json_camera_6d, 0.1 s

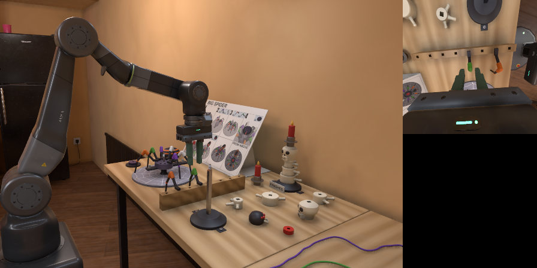R -22 88 999, 1 98 18, -84 10 -54, 24. Base. Camera 427, 2 -98 -22
{"arm": {"position": [-0.022, 0.088, 0.999], "rotation": [0.547, 0.145, -0.825, -0.837, 0.103, -0.537], "gripper": 0.024}, "base": [0.000, 0.000, 0.000]}

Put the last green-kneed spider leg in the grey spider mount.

{"arm": {"position": [-0.023, 0.091, 1.000], "rotation": [0.549, 0.144, -0.823, -0.836, 0.102, -0.540], "gripper": 0.024}, "base": [0.000, 0.000, 0.000]}
